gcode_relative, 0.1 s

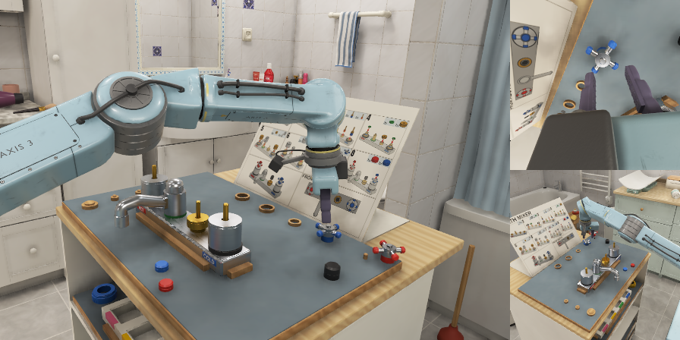R 773 -107 884, 11 -7 -99, -75 -67 -3, 40. Base. Camera 188 -541 1179, 64 70 -30, 75 -66 4

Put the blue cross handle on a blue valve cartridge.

G91 G1 X1.1 Y-0.3 Z-2.2 A-0.5 B0.4 C0.6 S39.6
